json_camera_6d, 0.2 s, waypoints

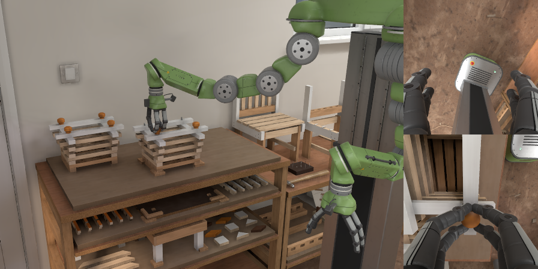R -190 -25 1727, 0 95 32, 54 27 -80, 0, tips 20 -4 145, 18 8 146, -18 12 146, -18 -11 146. L 397 304 1213, -1 95 33, -77 -21 60, 126, tips 18 74 147, 18 -74 147, -18 -74 147, -18 74 147. Base. Camera 770, 1 -95 -33
{"right": {"position": [-0.190, -0.025, 1.727], "rotation": [0.844, -0.171, 0.508, 0.536, 0.274, -0.799], "gripper": 0.000, "thumb": [0.020, -0.004, 0.145], "index": [0.018, 0.008, 0.146], "middle": [-0.018, 0.012, 0.146], "ring": [-0.018, -0.011, 0.146]}, "left": {"position": [0.397, 0.304, 1.213], "rotation": [-0.639, 0.248, -0.729, -0.769, -0.213, 0.602], "gripper": 0.126, "thumb": [0.018, 0.074, 0.147], "index": [0.018, -0.074, 0.147], "middle": [-0.018, -0.074, 0.147], "ring": [-0.018, 0.074, 0.147]}, "base": [0.000, 0.000, 0.000]}

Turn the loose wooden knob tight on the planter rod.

{"right": {"position": [-0.191, -0.026, 1.727], "rotation": [0.996, -0.026, 0.082, 0.086, 0.325, -0.942], "gripper": 0.000, "thumb": [0.018, 0.003, 0.141], "index": [0.018, -0.009, 0.138], "middle": [-0.018, -0.004, 0.139], "ring": [-0.018, 0.006, 0.138]}, "left": {"position": [0.396, 0.304, 1.213], "rotation": [-0.639, 0.248, -0.729, -0.769, -0.214, 0.602], "gripper": 0.126, "thumb": [0.018, 0.074, 0.147], "index": [0.018, -0.074, 0.147], "middle": [-0.018, -0.074, 0.147], "ring": [-0.018, 0.074, 0.147]}, "base": [0.000, 0.000, 0.000]}
